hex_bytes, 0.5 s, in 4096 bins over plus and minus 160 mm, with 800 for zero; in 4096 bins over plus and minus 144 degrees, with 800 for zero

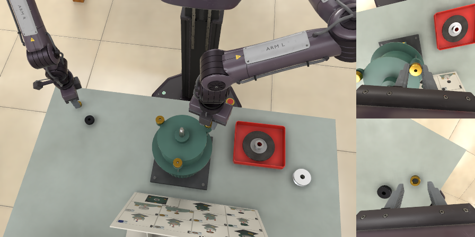R -409 1128 617, 0 100 1, -36 -1 93, 50. L 74 933 423, 0 100 0, 91 0 -42, 26. Base. Camera 1178, -2 90 43, 100 2 0

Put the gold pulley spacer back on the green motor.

80080098C8048007FBE2F7FD8008A9800800800E3B800800800
